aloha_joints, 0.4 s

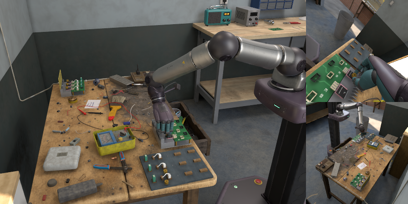R joints -7 73 -47 73 -104 -89 28, 559 -65 59, 0 0 -100, -11 99 0, 3, tips 14 34 123, 16 60 125, 7 44 73, -10 41 66, -21 40 59. Torso joints 692. Base. Camera 860 867 714, -22 -86 -46, -97 25 -1
[-0.130, 1.277, -0.814, 1.280, -1.811, -1.553, 0.496, 0.03, 0.014, 0.034, 0.123, 0.016, 0.060, 0.125, 0.007, 0.044, 0.073, -0.010, 0.041, 0.066, -0.021, 0.040, 0.059, 0.692, 0.000, 0.000, 0.000]

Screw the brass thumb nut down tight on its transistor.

[-0.130, 1.277, -0.814, 1.282, -1.812, -1.553, 0.496, 0.07, 0.005, 0.033, 0.123, 0.025, 0.061, 0.125, 0.007, 0.044, 0.073, -0.010, 0.041, 0.066, -0.021, 0.040, 0.059, 0.692, 0.000, 0.000, 0.000]
